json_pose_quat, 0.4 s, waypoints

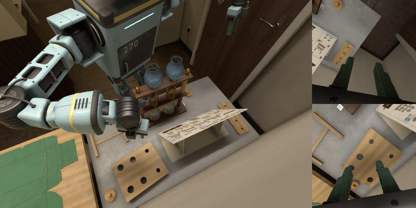R 412 -319 1016, 0 0 -100, 81 58 0, 44. L 400 386 1160, 18 0 -98, 0 100 0, 38. Base. Camera 612 -408 1604, -36 37 -86, 72 69 0
{"right": {"position": [0.412, -0.319, 1.016], "rotation": [0.000, -0.457, -0.889, 0.000], "gripper": 0.044}, "left": {"position": [0.400, 0.386, 1.160], "rotation": [0.091, 0.001, 0.996, 0.001], "gripper": 0.038}, "base": [0.000, 0.000, 0.000]}

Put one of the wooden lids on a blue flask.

{"right": {"position": [0.434, -0.432, 0.919], "rotation": [-0.003, -0.592, -0.806, 0.004]}}
